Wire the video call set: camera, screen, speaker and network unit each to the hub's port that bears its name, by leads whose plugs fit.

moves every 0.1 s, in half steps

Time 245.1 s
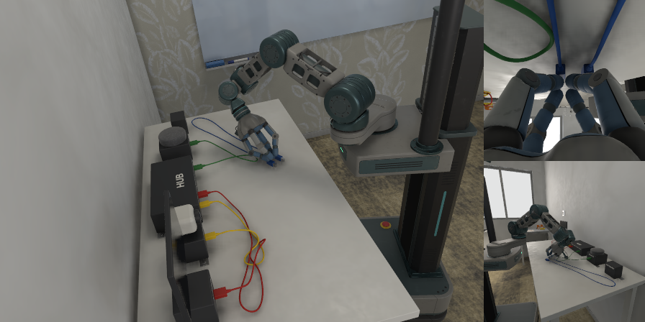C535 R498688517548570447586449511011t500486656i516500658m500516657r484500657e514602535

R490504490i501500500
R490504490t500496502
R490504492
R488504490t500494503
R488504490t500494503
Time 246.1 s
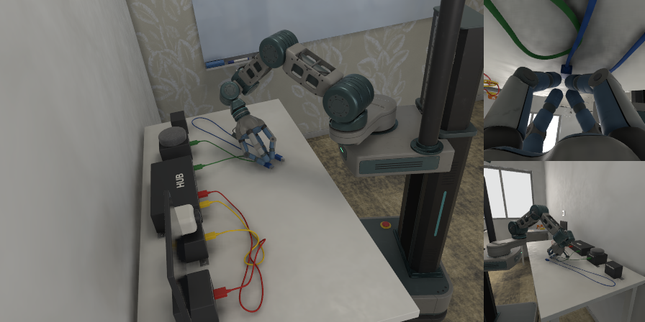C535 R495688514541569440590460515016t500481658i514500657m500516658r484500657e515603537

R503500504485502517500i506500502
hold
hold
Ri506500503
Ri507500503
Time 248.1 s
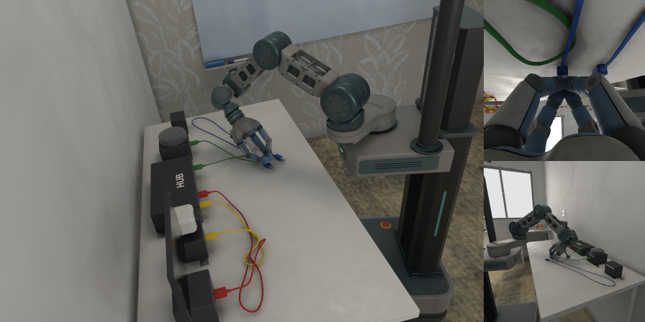C535 R494688514551569449583446509001t500491659i510500658m500510659r490500659e509603534

R516496507483498519500t500496497i502500497m500501496r499500496
R514498508478500524500t500487498i512500499m500512498r488500498
R512500508474500527500t500486499i514500500m500513499r487500499
R511502506474500527500m500511500
R506502501480500522500
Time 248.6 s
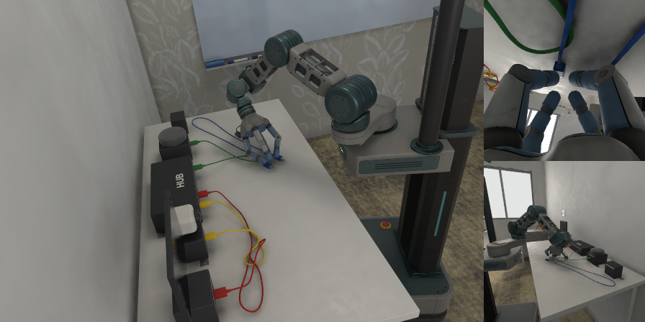C535 R498688516535567434594470519027t500477657i523500657m500523658r477500657e518604539

R500502498486500515500
R495502495495500505500
R493504495503500495500
R491504494510500488500
R491504494514500485500
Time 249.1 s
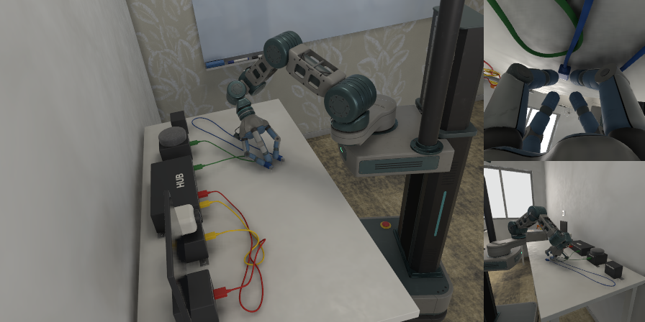C535 R496689514535567435593469519030t500475657i524500658m500524657r476500657e517605539

R491504496519500480500
R491504497522500478500
R491506496520500478500
R495506495519500480500
R497504496512500488500
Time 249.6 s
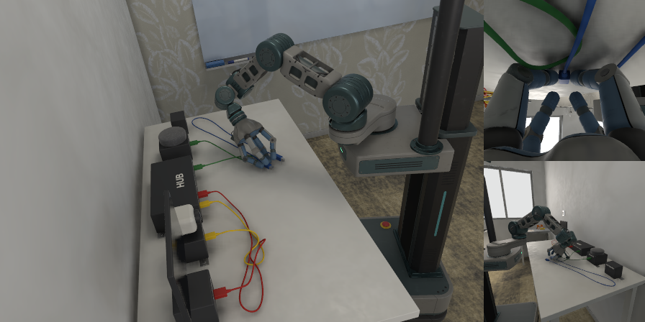C535 R495690514547569446586451513030t500475657i524500657m500524657r476500657e511604534

hold
R500502500
hold
Rt500504500i495500500m500495500r505500500
hold
R500502500t500499500i501500500m500495500r505500500
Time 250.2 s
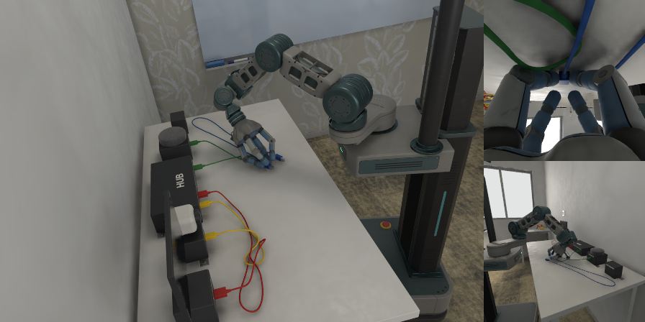C535 R495690514549570447585449512025t500478658i522500658m500521657r479500657e510605534

Ri502500500m500495500r505500500
Rm500495500r505500500
Ri501500500m500495500r505500500
Rm500495500r505500500
Rm500495500r505500500
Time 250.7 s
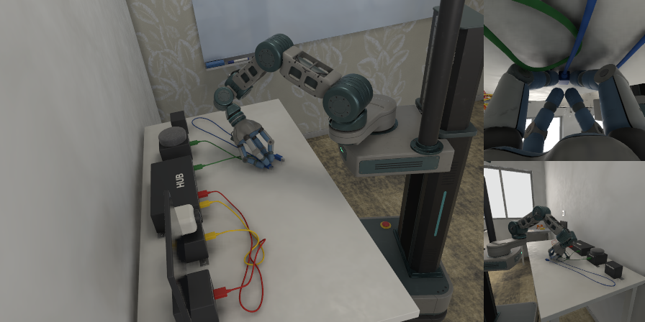C535 R495690513549570447585449512018t500477657i523500657m500514658r487500658e510605534

Rm500495500r505500500
Rm500495500r505500500
Rm500494500r506500500
Rt500505498i490500496m500488494r512500494
Rt500521489i467500480m500467474r533500474
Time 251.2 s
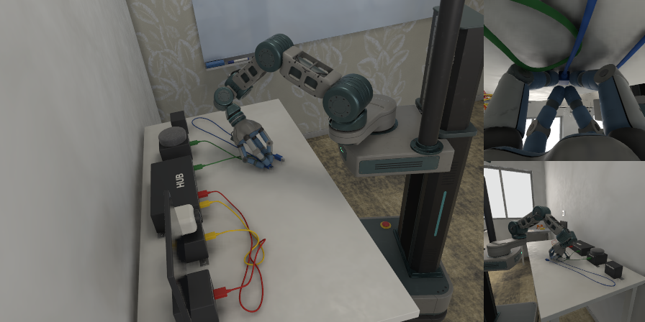C535 R495690514549570447585449512013t500478656i521500657m500510658r491500658e510605534

Rt500534477i452500459m500452450r548500450
Rt500530480i457500465m500456456r544500456
R500502500t500524486i465500475m500462467r537500467
Rt500525485i463500472m500461465r539500465
R500502500
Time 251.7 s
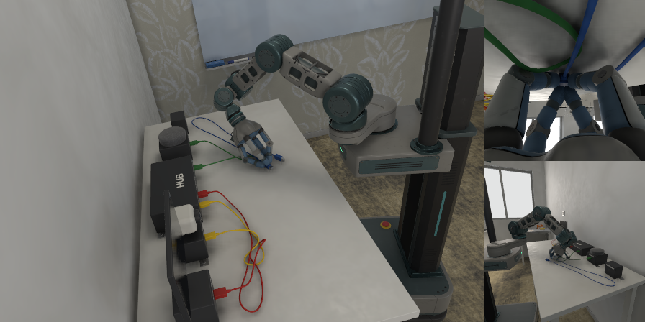C535 R494691513549570447585449512010t500479655i518500655m500508657r492500657e510605534

hold
R500502500
hold
R500502500t500527483i460500469m500459461r541500461
R500504500t500530480i456500463m500455455r545500455
Rt500534476i453500457m500452448r548500448
Rt500535474i452500453m500451444r549500444
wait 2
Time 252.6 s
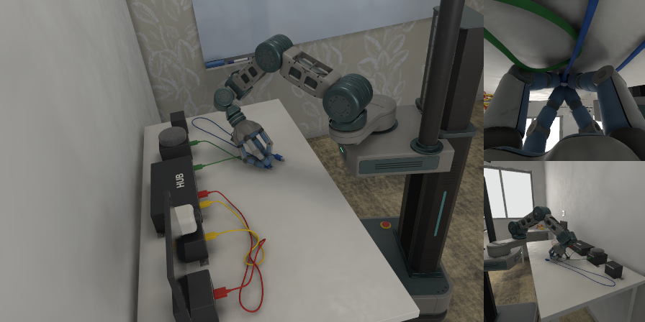C535 R495691514549569447585449512009t500480655i518500655m500508657r492500657e510605534

Rt500533478m500486490r514500490
Rm500504501r496500501
hold
hold
hold
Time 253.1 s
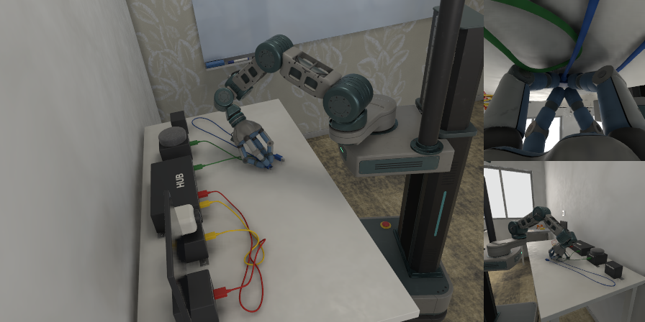C535 R495691514549569447585449512013t500480655i518500655m500512658r488500658e510605534

hold
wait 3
R500492500
R500480500
R500464500
R500458500
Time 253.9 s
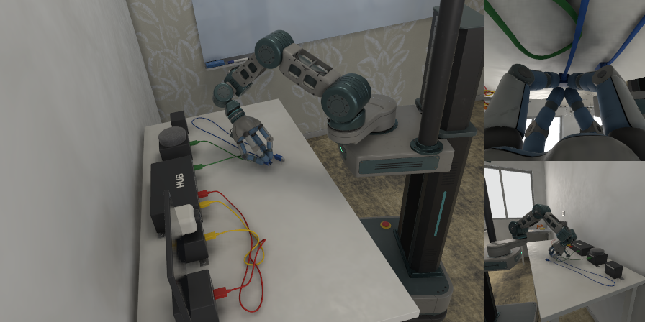C535 R494686513548570447585449512014t500480655i518500655m500512658r488500658e511602534

R500472500
R502490500
hold
R500500500
hold
R498498500500502500500
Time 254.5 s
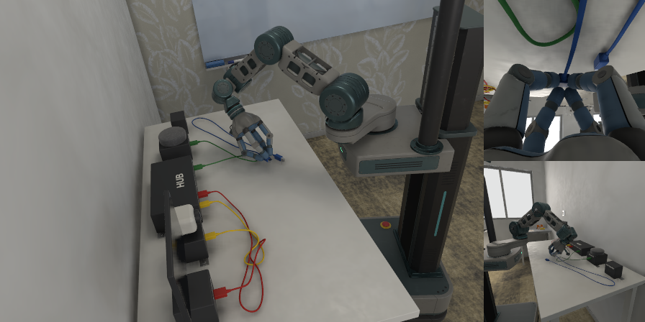C535 R495683513549570447585449512014t500480655i518500655m500512658r488500658e510599534

R495486497500512500500
R491472494500524500500
R486460492500536500500
R484458491500546500500
R482460489498550500500
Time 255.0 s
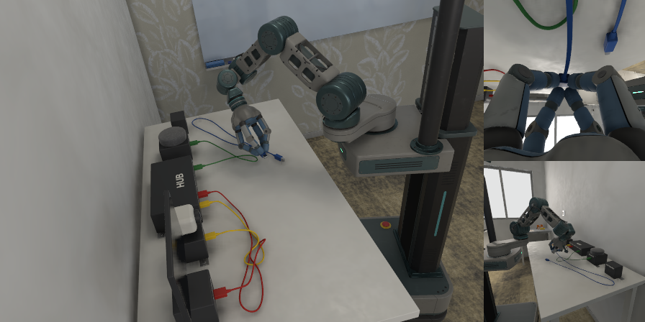C535 R491676511534570437586449490014t500480655i518500655m500512658r488500658e515591536

R480466489498550500500
R478472490500550498500
R476478488500550498500
R474482489500550500500
R472486489500550500500
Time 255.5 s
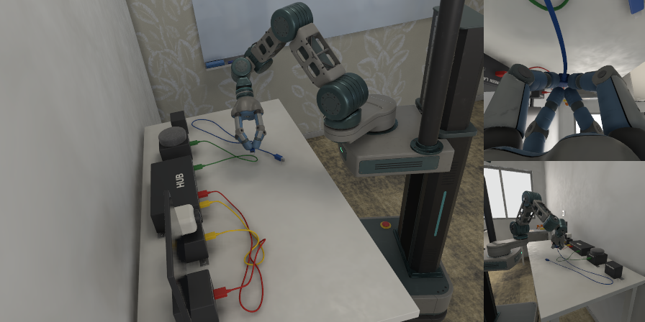C535 R484669508502570428571449452014t500480655i518500655m500512658r488500658e526583534

R472490489500550500500
R472494489500552500500
R470498489500552502500
R470498489500550502500
R470500489500550500500
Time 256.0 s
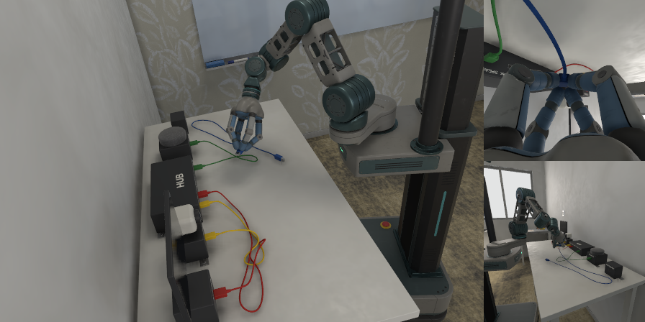C535 R476667505472569434546449427014t500480655i518500655m500512658r488500658e536577525

R469500487500550500500
R469500487502550500500
R467502488502550500500
R465504488500550500500
R463506486500550500500
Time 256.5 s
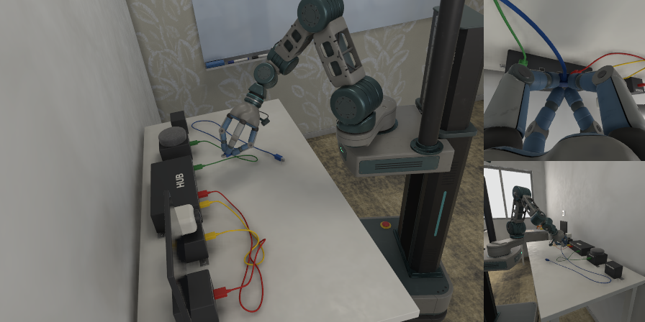C535 R467668503446570453508449415014t500480655i518500655m500512658r488500658e543572513

R461510485502552500500
R459512485502550500500
R457512485502544500500
R455510486502536502500
R457506487500522502500
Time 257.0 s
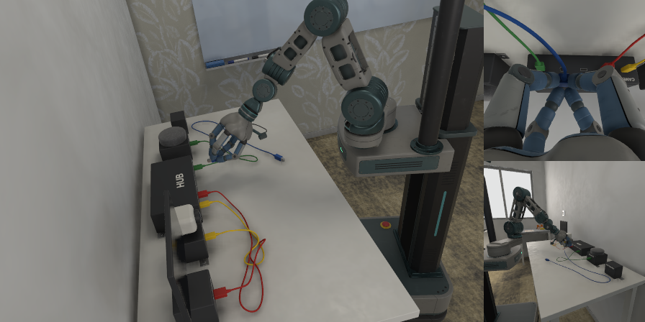C535 R454671500431570482469449420014t500480655i518500655m500512658r488500658e544572501

R463506488
R477504494
hold
hold
hold
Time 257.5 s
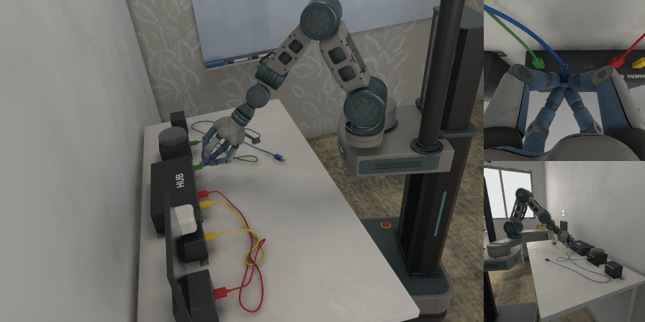C535 R449672499430569485467449421014t500480655i518500655m500512658r488500658e541573500

R498512500504498499500
R496526499506498499500
R491538496508496501500
R489540494508496501500
R487534494508496501500
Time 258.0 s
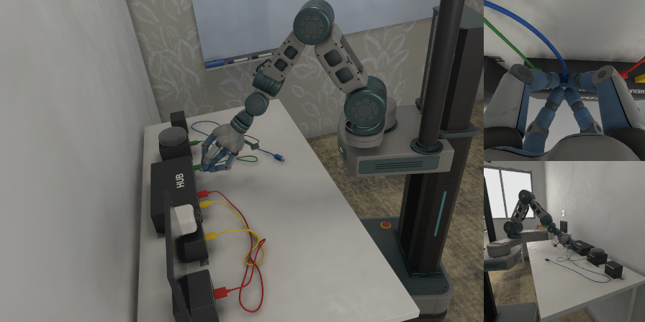C535 R447679498430570487469453417014t500480655i518500655m500512658r488500658e536576501

R487524496
R489514498
R494508499502500500500
hold
hold
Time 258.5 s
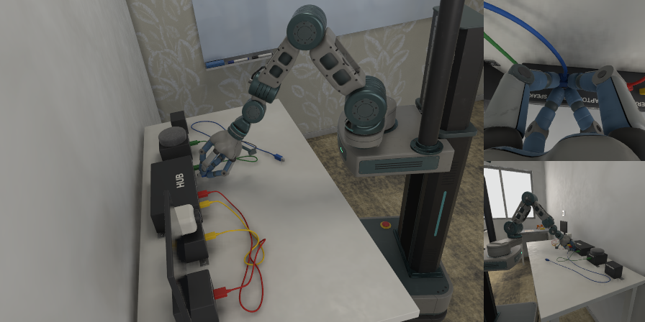C535 R445683497430571488470456416014t500480655i518500655m500512658r488500658e532578500

hold
R494498499
R489498498498500500500
R489500498
R491502497
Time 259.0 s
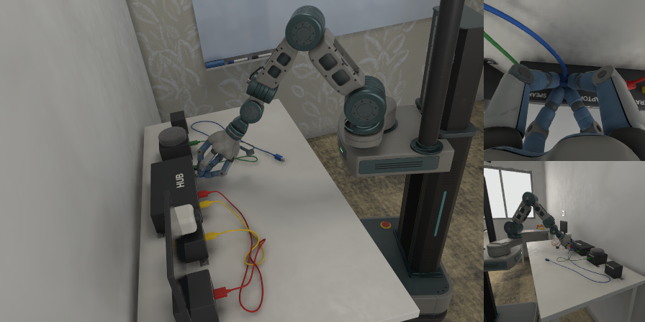C535 R443682497430570487470455416014t500480655i518500655m500512658r488500658e531579500

R489502498
R489502498500500502500
R489502498
R492502499499500504500
R492500499
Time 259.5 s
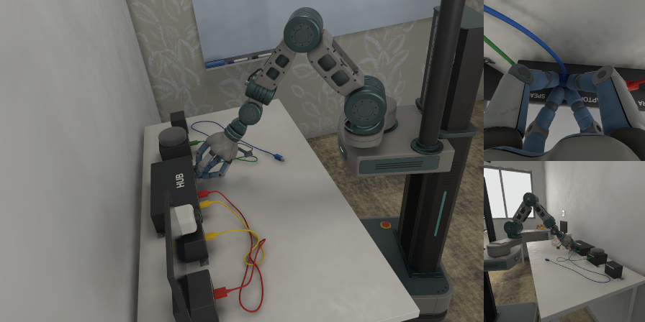C535 R442683496429570487470454416014t500479656i516500654m500512658r488500658e529580500

hold
hold
hold
R494500499503502506500
R493500497506502511500
R496502499505500515500
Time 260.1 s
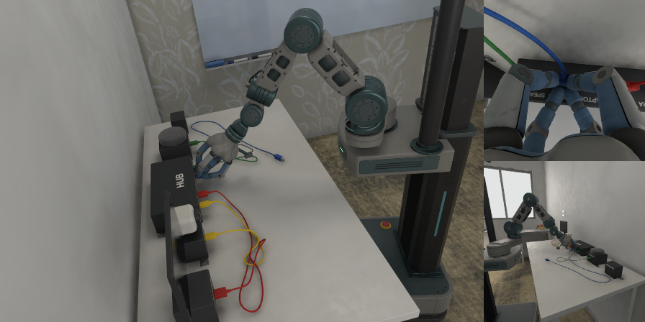C535 R441683496427567489471455416015t500479656i516500654m500512658r488500658e529580499

R496500501501500514500
R492500499
R486498499
R481498497
R477498496
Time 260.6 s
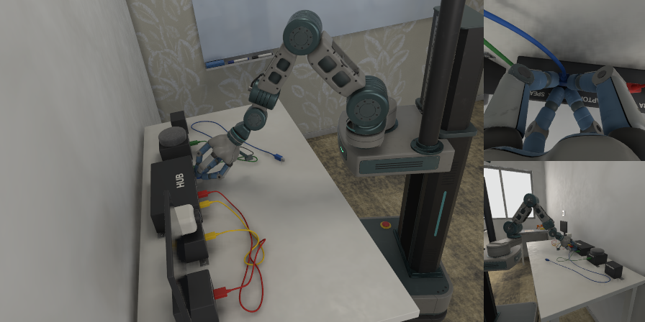C535 R441683496423563489473454415015t500479656i516500654m500512658r488500658e528581500

R475498496
R475500496
hold
R477500496r499500500
Rr498500500
Rr498500501
Rm500501501r497500501
Rr497500502
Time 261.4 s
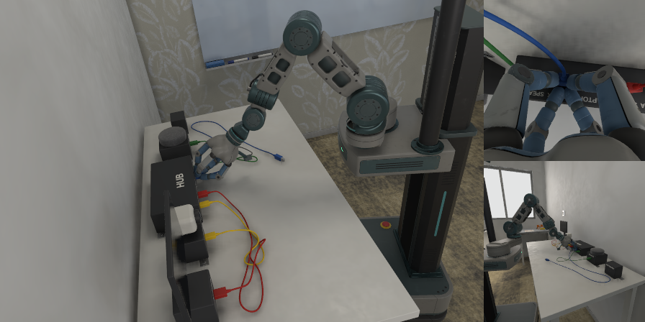C535 R440683496424564490473454415013t500479656i516500654m500511657r489500657e528582499

Rt500517490i468500474r499500501
Rt500487500i507500498
Rt500482499i510500498r498500502
Rt500479499i510500498m500503502r497500503
Rt500491500i510500498m500505503r495500504
Rt500506501i512500500m500506504r493500505
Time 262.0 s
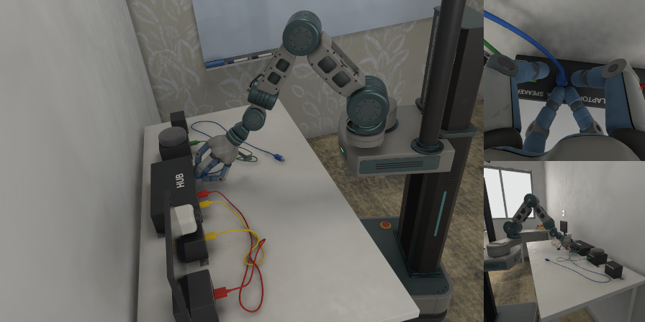C535 R440683495423563489474454415033t500458655i526500651m500510657r490500657e528582500

Rt500512501i507500501m500508504r491500505
hold
hold
hold
hold
R488496500
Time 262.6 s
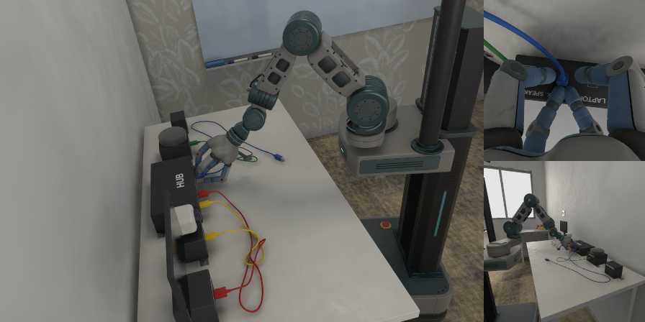C535 R440683495423563489474454415021t500470656i533500652m500510657r491500657e528582500

R500492500
R511488502
R519488503t500502500m500500499r498500498
R517494503m500496497r499500497
Rt500500501i499500503m500495498r504500496
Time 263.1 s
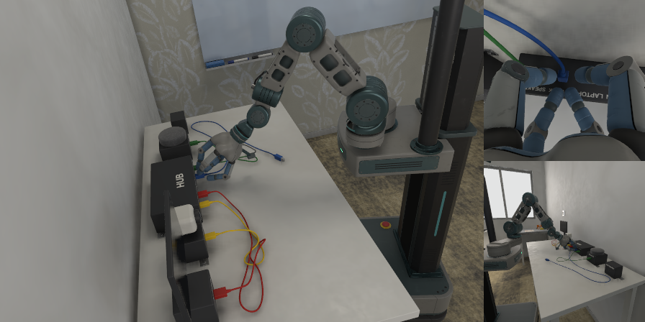C535 R443681496423563489474453415023t500472656i533500652m500514658r486500658e531580500

Ri498500504m500498499r502500499
Rt500498501r502500500
Rt500499501i498500503m500504500r497500501
Rt500499501r497500500
hold
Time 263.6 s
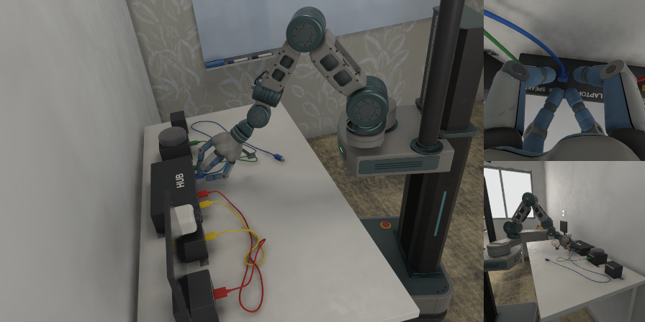C535 R443681496423563489474453415026t500470657i531500657m500515657r485500657e531579500

hold
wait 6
R505502503495502495500
R507502507490502488500
R510502510487504486500
R512502510487504486500
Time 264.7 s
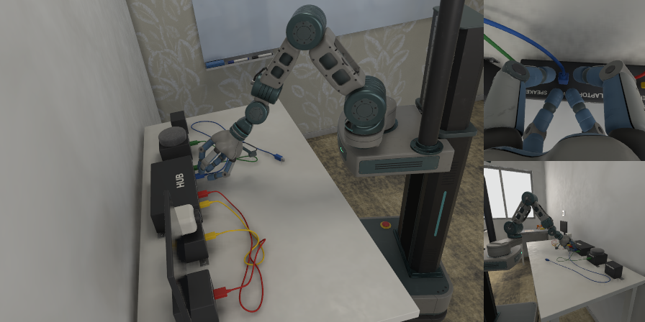C535 R445682497427567487469450419027t500470657i531500657m500516658r484500657e532578501

R524506508492502491500
R532512508
R523520506
R509524503
R496520501
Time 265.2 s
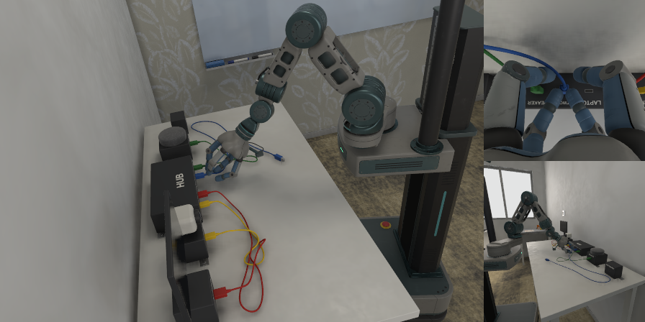C535 R450685499429569485467449421027t500470657i531500657m500516658r484500657e531579504

R489508498e493512497
R481502495
R474500492
R470500493
R466496494m500504502r496500503
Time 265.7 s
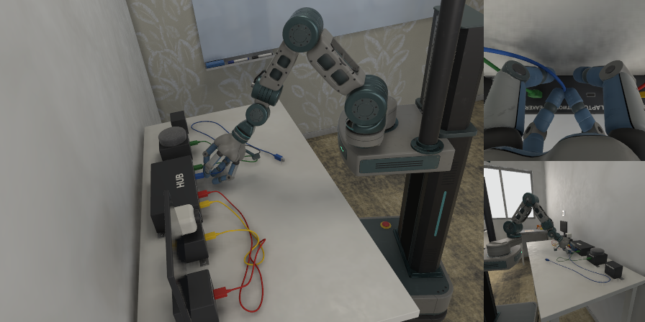C535 R447687498430570485466449421023t500470657i531500657m500512655r487500655e529581503

R468498494m500508504r492500505
Rm500512506r491500506
Rm500514507r490500506
Rm500515507r489500506
Rm500517507r487500506
hold
R472496493t500503500i496500500m500516502r484500502
R486478499m500519502r481500502
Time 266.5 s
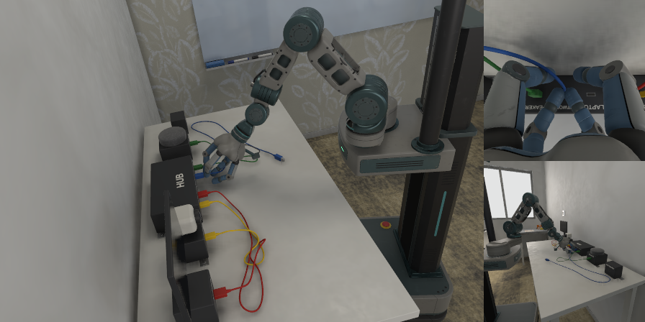C535 R447687498430570485466450421023t500470657i530500657m500512655r487500655e529581503

R503454506500496502500i497500500m500522502r478500502
R519424515498480502500m500523505r477500505
R538420522500460500500m500507502r493500502
R545430524500446500500m500497500r503500500
R553452521498440500500m500494500r506500500
